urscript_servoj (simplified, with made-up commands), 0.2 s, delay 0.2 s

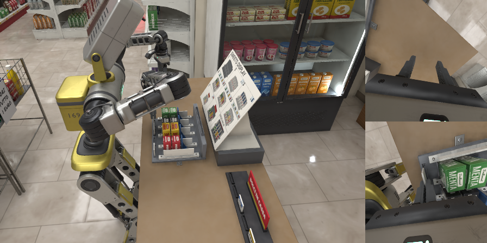R joints 107 -13 -103 107 -78 70 26, 220 117 75, 0 0 -100, 100 0 0, 3. L joints 101 99 -87 127 -83 102 -130, 278 404 151, 0 0 -100, -37 93 0, 53. Torso joints 408. Base. Camera 276 -941 844, 7 79 -61, 100 -9 -1
right: servoj([1.8633, -0.2354, -1.7937, 1.8643, -1.3629, 1.2187, 0.4557])
right: rq_move(249)
left: servoj([1.7633, 1.7354, -1.5186, 2.2148, -1.4474, 1.7829, -2.2703])
left: rq_move(133)
set_torso([0.408])
set_base([0.000, 0.000, 0.0000])

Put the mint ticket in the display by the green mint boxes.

right: servoj([1.8441, -0.2436, -1.8235, 1.8599, -1.3910, 1.1961, 0.4620])
right: rq_move(255)
set_base([0.000, 0.000, 0.0001])
